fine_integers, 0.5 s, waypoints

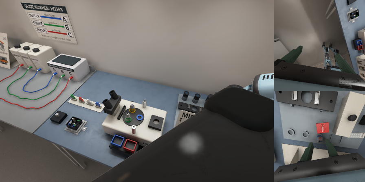R 191 -547 86, 0 1 -100, -49 -87 -1, 41. L 348 326 406, 0 -1 -100, 0 -100 1, 110. Base. Head -32 44. Camera 100 -44 654, 61 -38 -69, -53 -85 0
19128,-54679,8618,-30309,7955,15,4122,34832,32617,40568,31361,-48,21,11000,0,0,0,-5591,7681

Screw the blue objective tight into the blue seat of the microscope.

18963,-54747,3985,-30310,7985,26,4028,34823,32623,40566,31362,-50,20,11000,-25,7,1,-5613,7696
